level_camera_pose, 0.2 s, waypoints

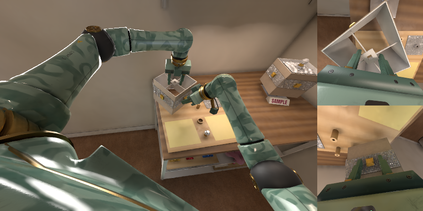R 148 442 403, -39 81 43, -75 -1 -66, 46. L 85 390 477, -2 100 7, 100 2 -8, 50. Base. Camera 570, 0 77 63, 100 0 0
R537611351461581543425499434046 L521597369498600507600502492050 B500500500

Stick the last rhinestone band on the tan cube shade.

R541607346461581543425499434046 L521597369499600507600502492040
